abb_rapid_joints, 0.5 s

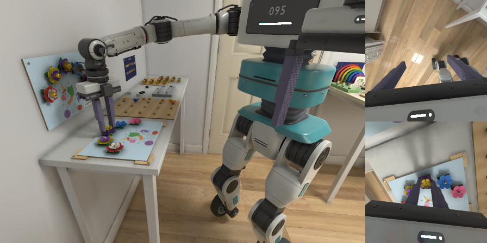R joints 82 29 -94 52 -91 79 -91, 606 -272 42, 0 0 -100, -91 -42 0, 30. L joints -34 128 38 119 116 -73 48, 385 275 217, 0 0 -100, 0 -100 0, 128. Torso joints 372. Base. Camera 686 353 352, -49 -75 -45, -84 54 2
T_ROB_R: MoveAbsJ [81.9,28.9,-93.8,52.3,-90.7,79.4,-91.1], vmax, fine, tool0;
T_ROB_R: g_MoveTo 29.5;
T_ROB_L: MoveAbsJ [-34.5,128.2,37.7,118.5,116.2,-73.2,47.8], vmax, fine, tool0;
T_ROB_L: g_MoveTo 128.0;
Set_torso [372.1];
Set_base [0.0,0.0,0.0];

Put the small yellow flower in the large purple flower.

T_ROB_R: MoveAbsJ [81.3,28.6,-93.9,51.7,-90.9,78.8,-91.4], vmax, fine, tool0;
T_ROB_R: g_MoveTo 43.7;
